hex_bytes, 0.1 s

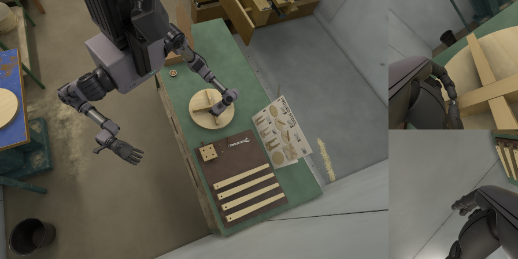R -255 1035 318, 49 -83 -28, 68 56 -47, 96, tips 15 -12 123, 26 105 124, 5 106 125, -16 106 122, -40 102 103. L 232 1484 784, 0 100 0, 88 0 48, 2, tips 16 -34 107, 22 -58 108, 5 -44 72, -11 -40 64, -27 -37 58. Base. Camera 2409, 5 92 40, 100 -5 0

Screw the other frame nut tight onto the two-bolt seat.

8008008008008008000008008008008008008008008008008008008008008008007FB7FD8008007FD9C6FFF7FE7F28007FD8187FE8008008008008008007FF7F37F8800800800
